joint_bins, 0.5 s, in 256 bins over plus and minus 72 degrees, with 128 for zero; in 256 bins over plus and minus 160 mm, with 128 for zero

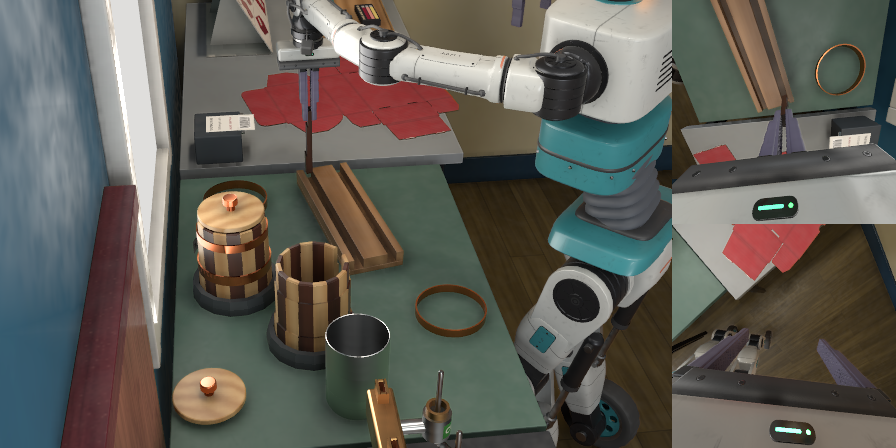R joints -17 130 24 114 -54 77 -145, 381 -318 321, 0 0 -100, 0 -100 0, 128. L joints 90 20 -89 47 89 -91 164, 625 209 190, 0 0 -100, 68 74 0, 7. Torso joints 380. Base. Camera -516 1555 1130, 51 -64 -57, -78 -62 0

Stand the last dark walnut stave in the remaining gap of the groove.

128 128 128 128 128 129 128 255 132 168 127 184 131 125 85 0 126 128 128 128
